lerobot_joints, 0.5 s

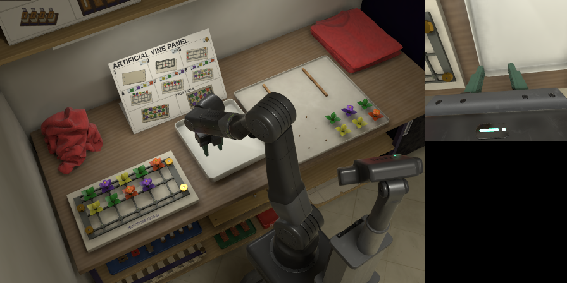R joints -15 24 96 1 60 21, 482 46 116, 0 1 -100, -11 -99 -1, 44. Torso joints 411. Base. Camera -438 561 1520, 53 -30 -79, -55 -84 -5
{"j1.pos": -14.8, "j2.pos": 24.4, "j3.pos": 95.7, "j4.pos": 0.6, "j5.pos": 59.6, "j6.pos": 20.6, "grip.pos": 40, "t1.pos": 411.3, "forward.pos": 0.0, "left.pos": 0.0, "turn_left.pos": 0.0}

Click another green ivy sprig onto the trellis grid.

{"j1.pos": 2.0, "j2.pos": 23.4, "j3.pos": 99.0, "j4.pos": 0.2, "j5.pos": 57.6, "j6.pos": 4.1, "grip.pos": 40, "t1.pos": 411.3, "forward.pos": 0.0, "left.pos": 0.0, "turn_left.pos": 0.0}
